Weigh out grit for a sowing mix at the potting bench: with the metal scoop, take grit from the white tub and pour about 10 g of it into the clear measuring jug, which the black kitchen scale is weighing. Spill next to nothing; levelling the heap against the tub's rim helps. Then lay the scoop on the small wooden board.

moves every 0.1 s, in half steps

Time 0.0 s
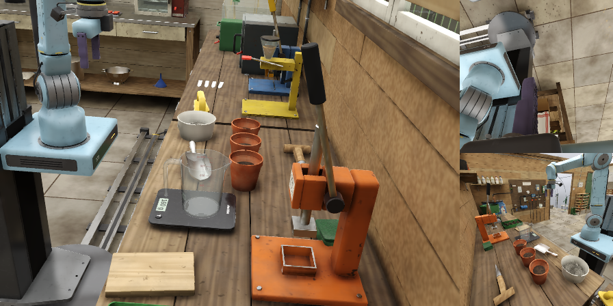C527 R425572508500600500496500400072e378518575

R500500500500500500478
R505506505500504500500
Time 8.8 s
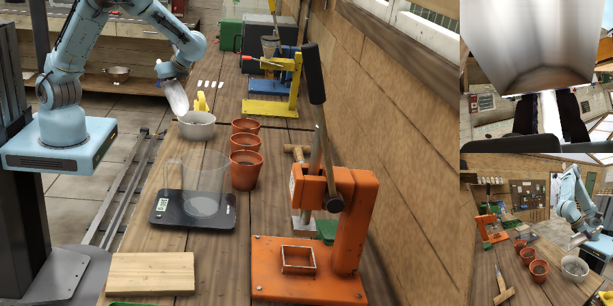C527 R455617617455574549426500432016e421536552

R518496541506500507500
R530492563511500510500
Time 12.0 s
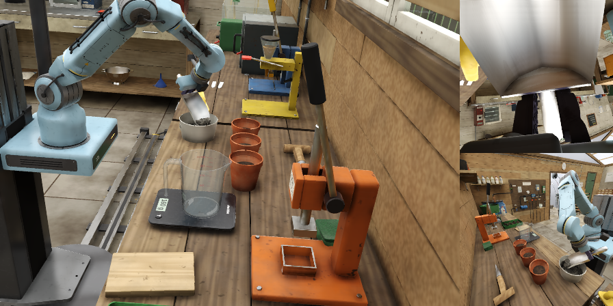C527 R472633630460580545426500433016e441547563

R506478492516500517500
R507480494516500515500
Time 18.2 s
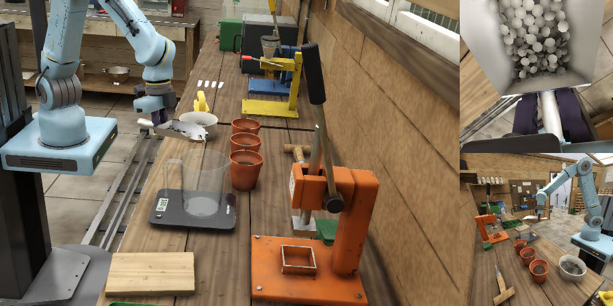C527 R465617511507599490447495416017e402526558

R502474491509500545500
R504474493509498547500e556530470
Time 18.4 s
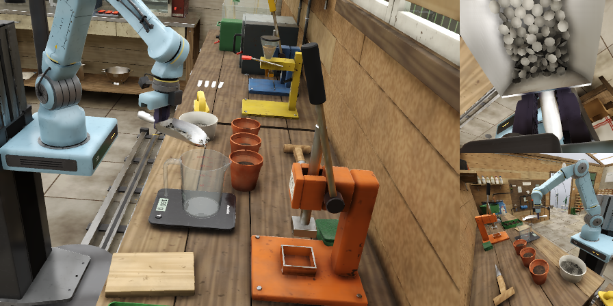C527 R465614511494600493447491416017e407528556

R508476492506496548500
R510476489502496549500
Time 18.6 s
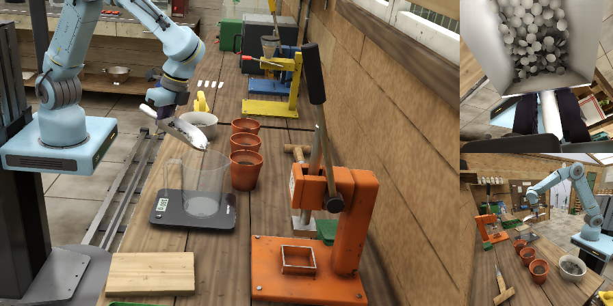C527 R466611509472596495452482414017e414532552

R510478491497492548500
R510478489495488547500
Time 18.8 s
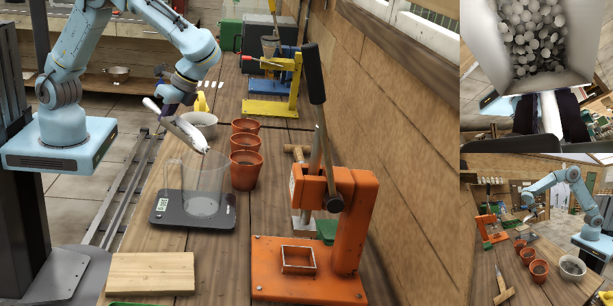C527 R467609508456590493458473413017e421536551

R509480487490486544500
R509482487485484541500
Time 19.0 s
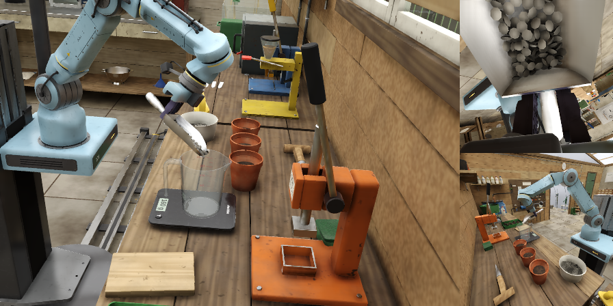C527 R468606506443581487468463413017e428541551

R507486488480482538500
R506488490479480534500
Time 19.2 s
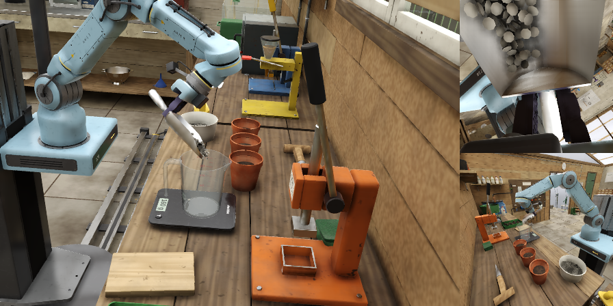C527 R469605505434571477480453414017e433544554

R504490491482482527500
R504492493484484520500
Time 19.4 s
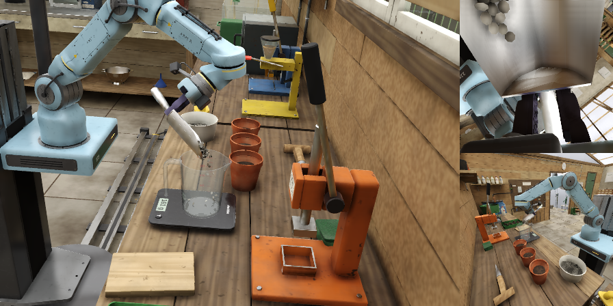C527 R469604504429563468490446416017e437546556

R501496496488490511500
R500500498493494506500
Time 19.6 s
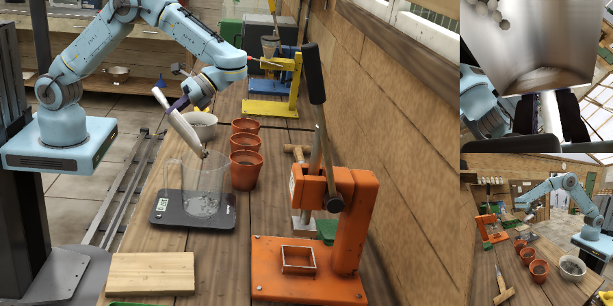C527 R469604504428559463495442418017e438546558

hold
R500500500
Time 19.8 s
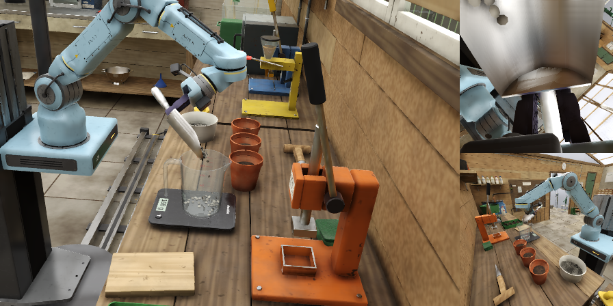C527 R469604504428558462496442419016e438546558

R502500501500500500500
hold
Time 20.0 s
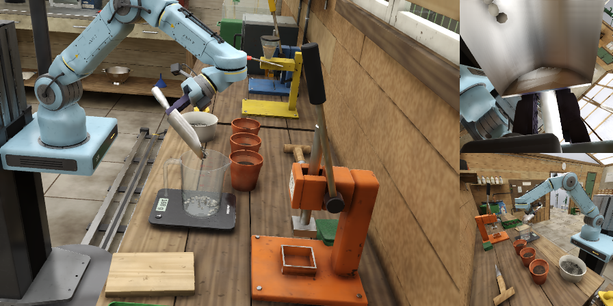C527 R469604504428558462496442419016e438547558

R500498500
hold
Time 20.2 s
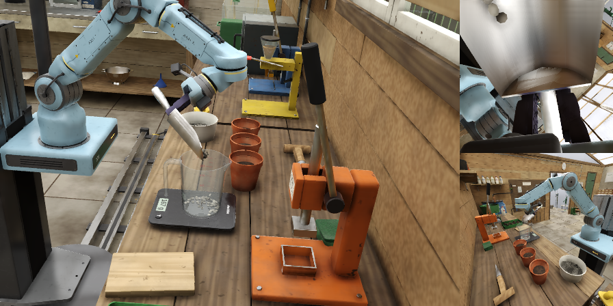C527 R469604504428558462496442418016e438547558

hold
R500500500
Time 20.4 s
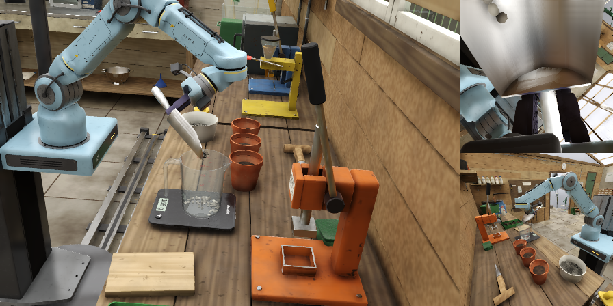C527 R469603504428558462496442419016e438546558

hold
hold
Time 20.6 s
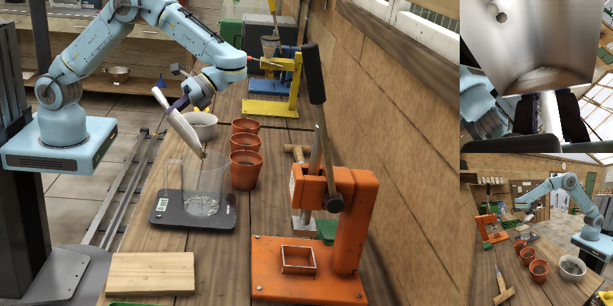C527 R469604504428558462496442419016e438546558

R500500500
hold
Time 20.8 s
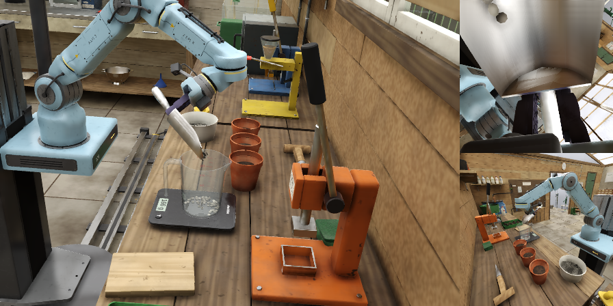C527 R469604504428558462496442419016e438546558

hold
R500500500497496503500
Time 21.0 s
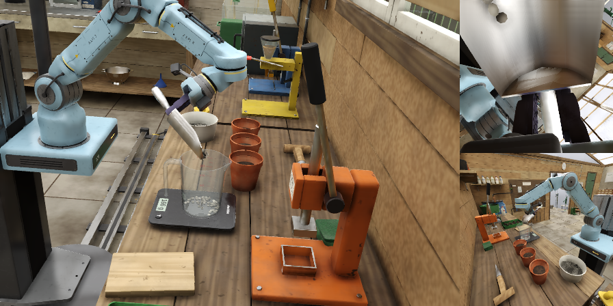C527 R469604504428558462496442419016e438546558

R500498498491492506500
R500498498487490507500
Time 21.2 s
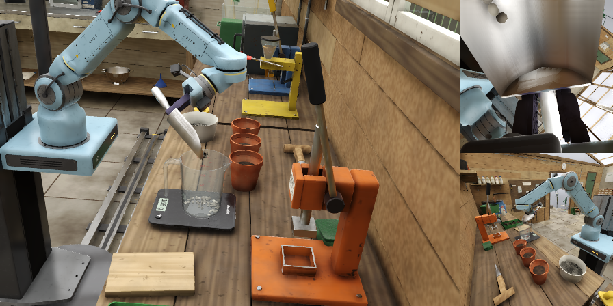C527 R469603503428554457501439421016e438546559

R499498496485488508500
R499498496484486510500
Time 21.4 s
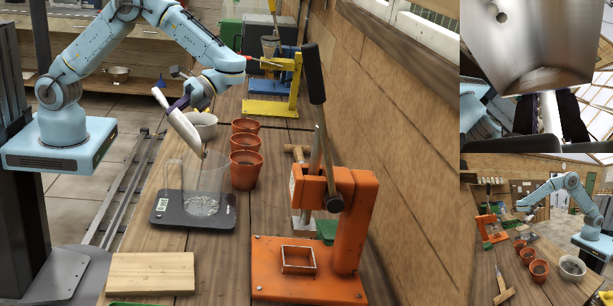C527 R469603503428549451506434425016e439546561

R499498496484486510500
R499498496488490509500
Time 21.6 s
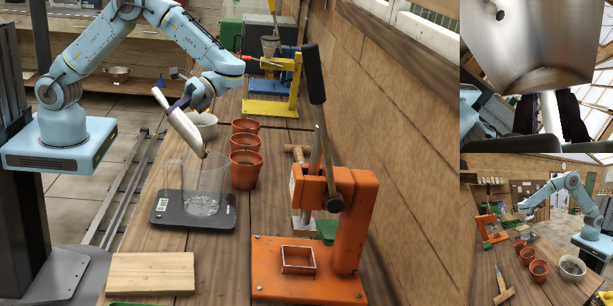C527 R469603503429544445513431429016e439546562

R499498496491492506500
R500500498495494503500
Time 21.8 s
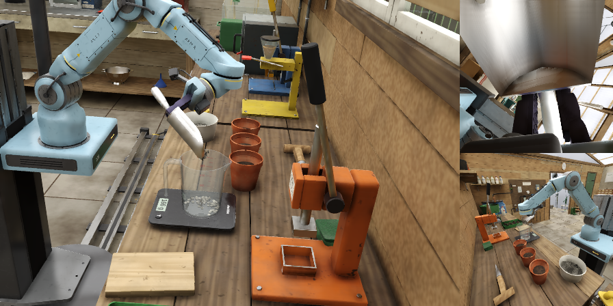C527 R469603502429541442515429431016e439546563

hold
hold
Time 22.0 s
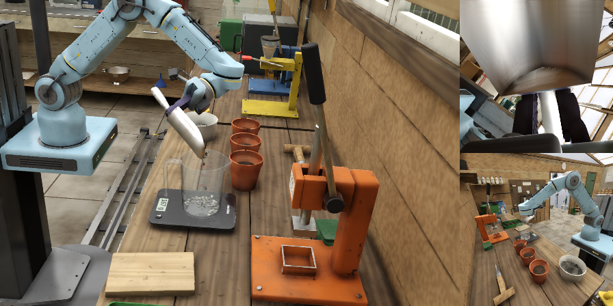C527 R469603502430540441517429432016e439546564

hold
hold
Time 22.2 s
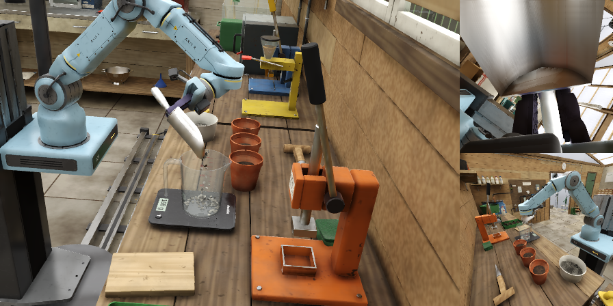C527 R469603502430540441517429432016e439546564

hold
hold
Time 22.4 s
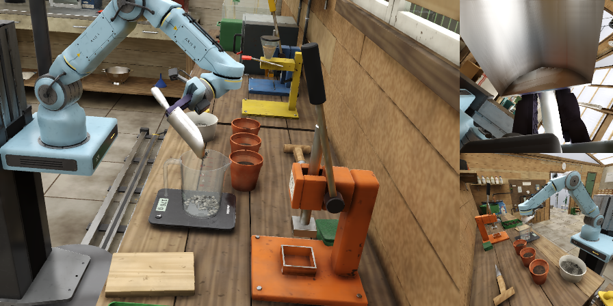C527 R469603502430540441516429432016e439546564

hold
hold
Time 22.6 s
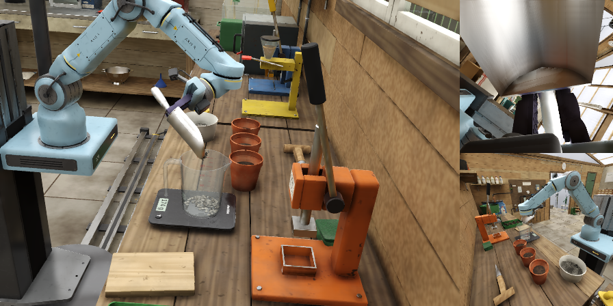C527 R469603502430540441516429432016e439546564

hold
hold
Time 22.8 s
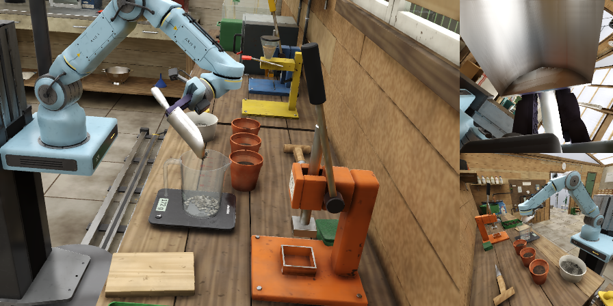C527 R469603502430540441516429432016e439546564

hold
hold
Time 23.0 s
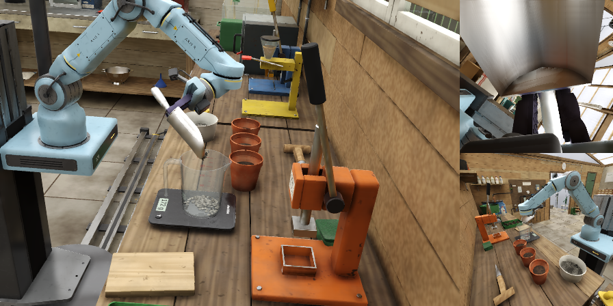C527 R469603502430540441516429432016e439546564

hold
hold
hold
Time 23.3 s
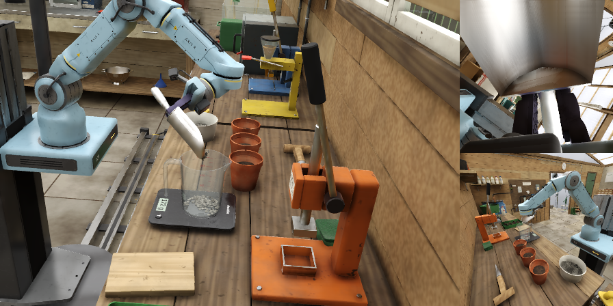C527 R469603502430540441516429432016e439546564

R500500500501504496500
R498500500506506490500
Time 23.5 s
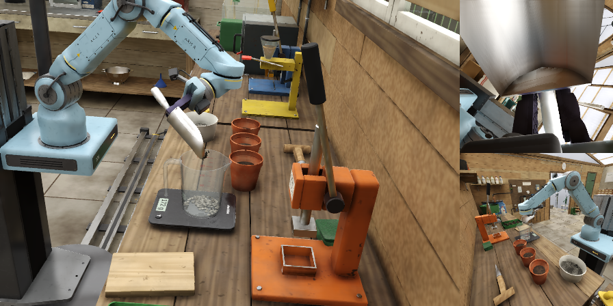C527 R469603502430542443514429431016e439546563

R494500499514512480500
R492500500518516473500
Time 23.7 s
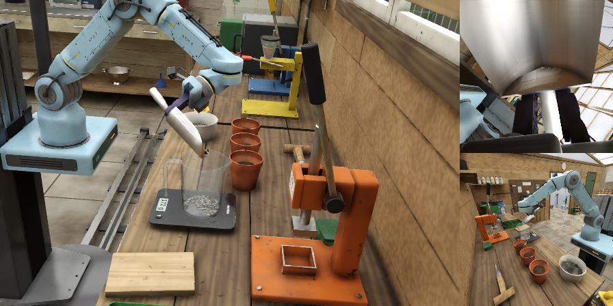C527 R468603502431552449504433426016e437545562

R492502500523518468500
R493502504524520465500
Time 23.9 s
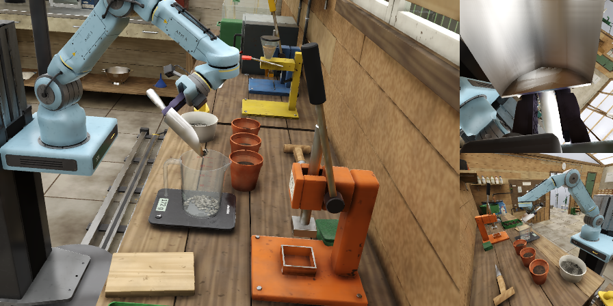C527 R467604502434561456495438422016e434543559

R493502504524522465500
R493502506524520465500
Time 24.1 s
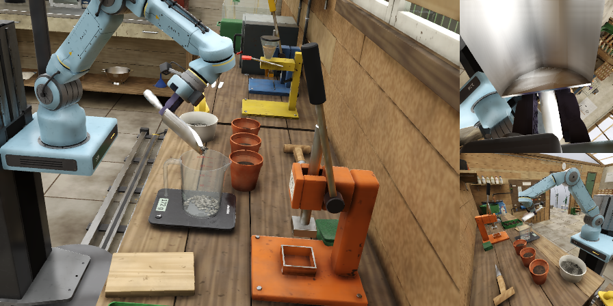C527 R466604503439573468481447417016e430540556

R495502514521516468500e457480475
R492500527519512475500
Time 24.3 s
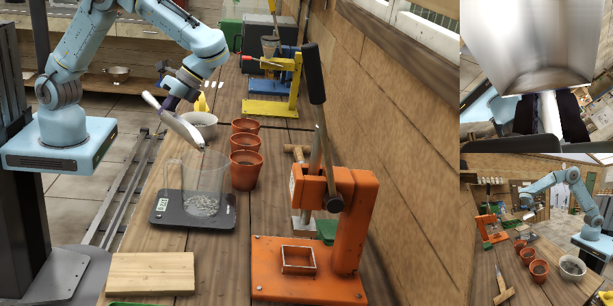C527 R466604505449584480467459415016e425538553

R489500550513502485500
R488498571506490492500
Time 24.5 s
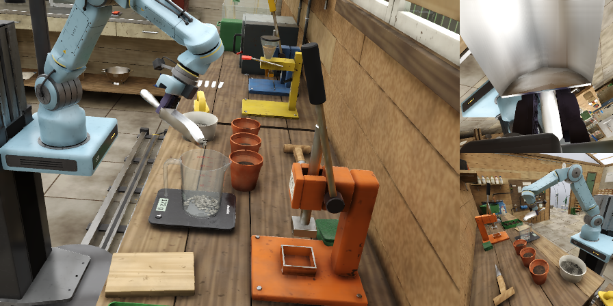C527 R465604509453586483466464413016e421535554

R486496586501482498500
R485496590500480502500
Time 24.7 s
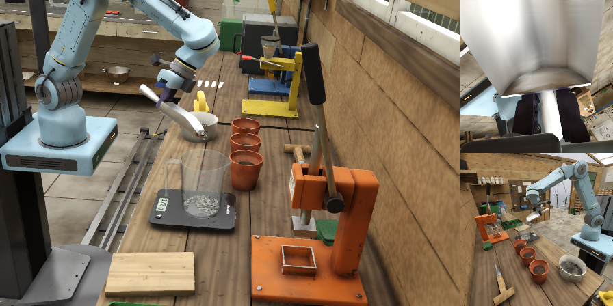C527 R463604521455587480473465410016e417532559

R485496592499480504500
R488498594499480504500
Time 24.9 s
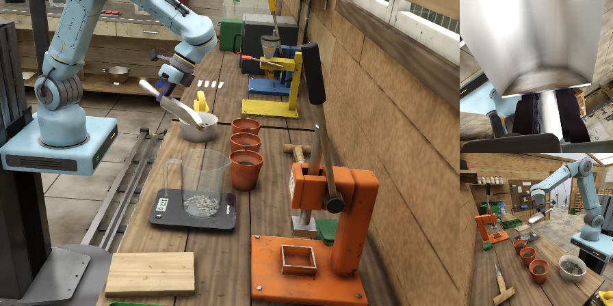C527 R461604531455586476481464409016e413529564

R488498594499480502500
R487496592499480502500
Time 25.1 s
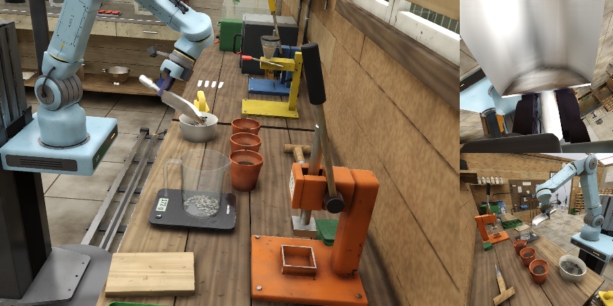C527 R460604539456586473486464408016e410527569

R487498592499478502500
R490500593499478502500
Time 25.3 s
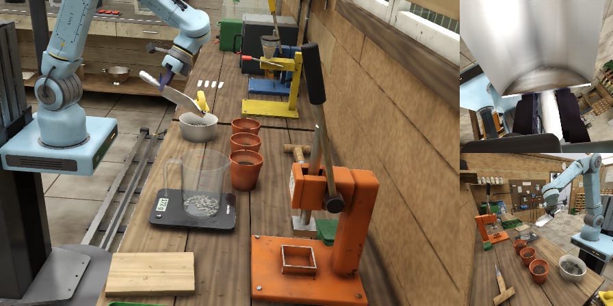C527 R459604552458585468496463407016e408525573

R491504591497480503500
R492506593497480503500
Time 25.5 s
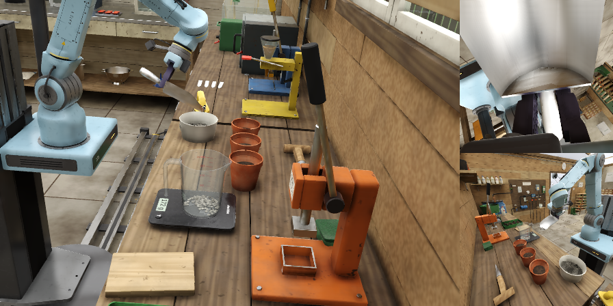C527 R458604559460584464502462408016e406524577

R492510593499478502500
R493512590499478502500
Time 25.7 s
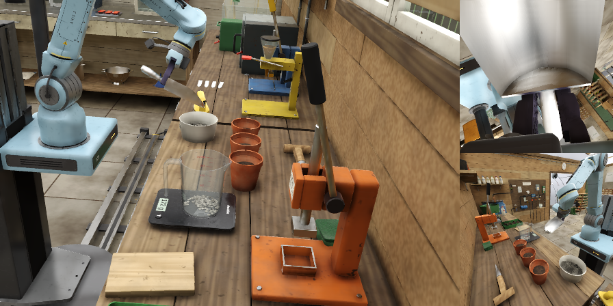C527 R457605570462584460510461408016e405524580

R493512590499480502500
R495514590499480502500
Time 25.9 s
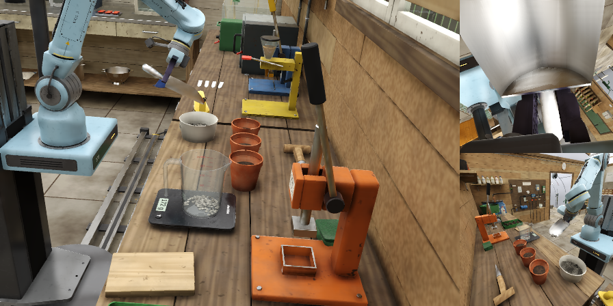C527 R456606579464583457518460410016e406524583

R495524588499480502500
R497538581499482502500e538514520
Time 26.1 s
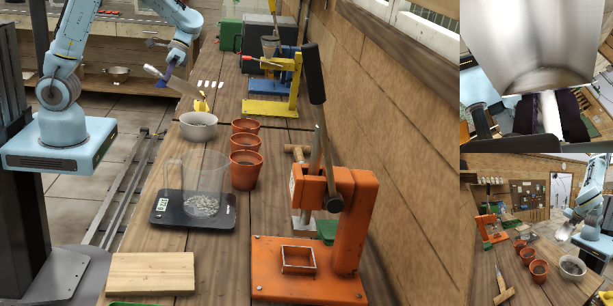C527 R455610591468582453527460412016e408525586

R498554575499482502500e548522519
R498562568497482503500
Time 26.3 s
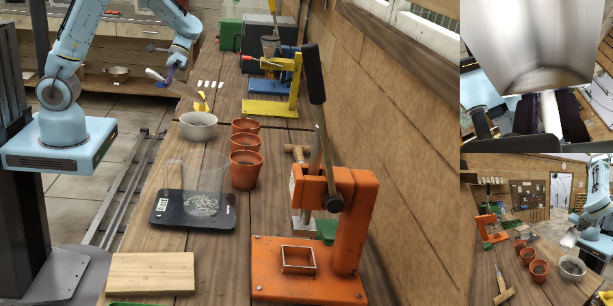C527 R455616599470581450533459415016e414527588

R501556555488482503500
R505546538481482505500
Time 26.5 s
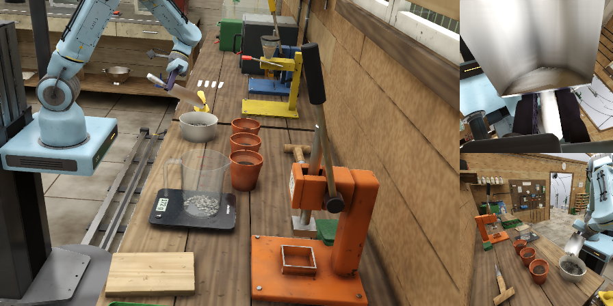C527 R456622605473578443540455420016e420530592

R509530518470480505500
R513516503463476507500
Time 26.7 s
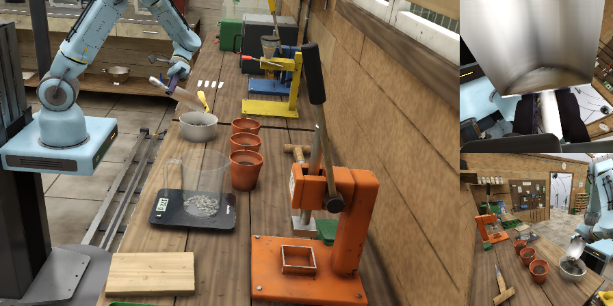C527 R457625606476569432547447429016e425534597

R514508497458476506500
R513506495454474505500
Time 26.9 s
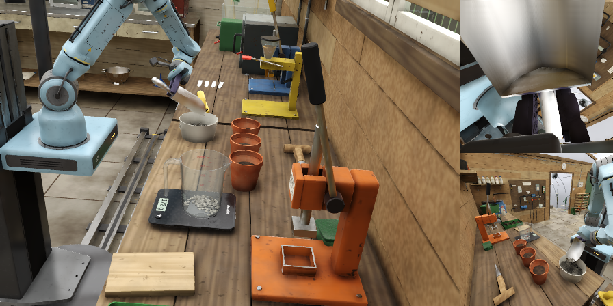C527 R458626606480560423552440440016e429538603

R510502500455472501500
R506498501456472498500
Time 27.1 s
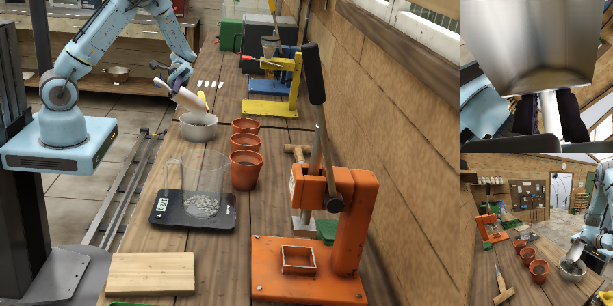C527 R459626606488546412558431457016e431541610

R504496501457472494500
R504496501459470491500
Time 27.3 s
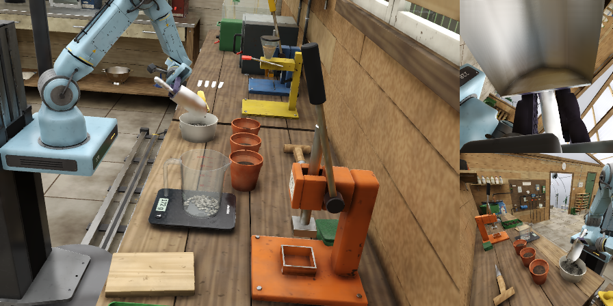C527 R460626606502527404560423479016e431544617

R502496501461472491500
R502496500463474492500
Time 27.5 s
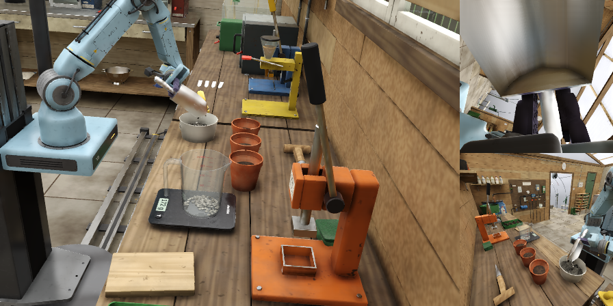C527 R460625606513512402559419497016e431547623

R504498501474480494500
R502498501485488496500
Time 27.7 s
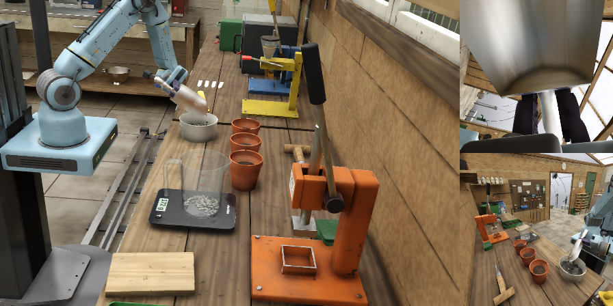C527 R460625606520504402557418508016e430549628

R500498500
R500498500498498500500
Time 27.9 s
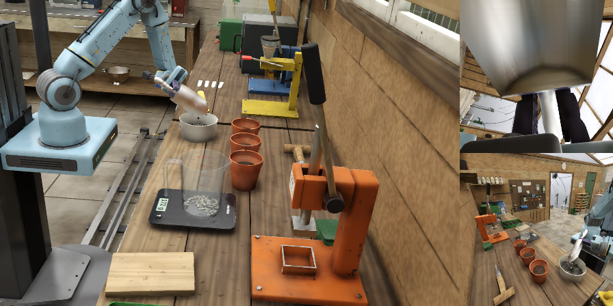C527 R460625606521502402557418510016e430550629

hold
hold
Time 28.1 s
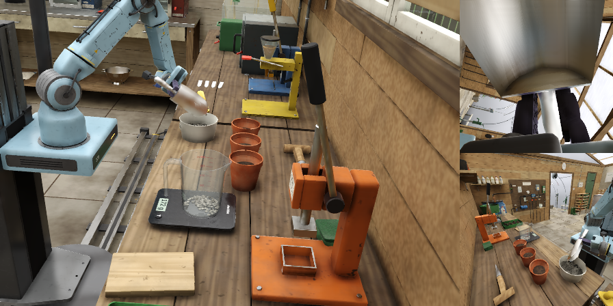C527 R460625606521502402557418511016e430550629

hold
hold
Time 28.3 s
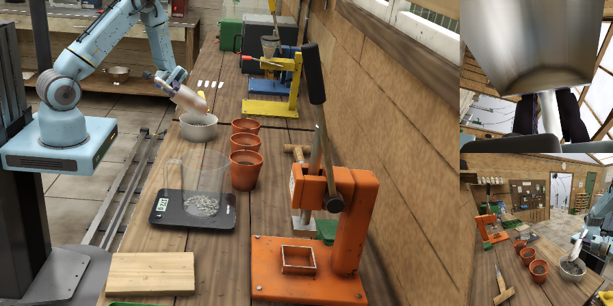C527 R460625606521502402557418511016e430550629

hold
hold
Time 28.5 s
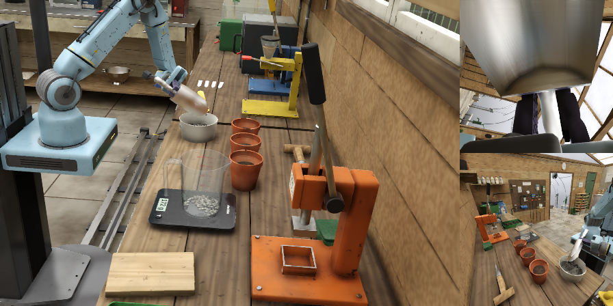C527 R460625606521502402557418511016e430550629

R498500500508506498500
R498500499518510498500
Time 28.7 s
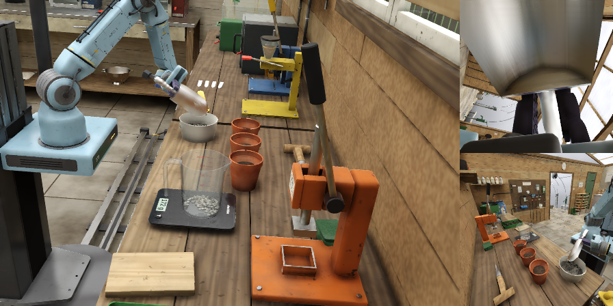C527 R460625606518506402557418506016e430549628

R496498499532518496500
R494494499544526493500e499462428
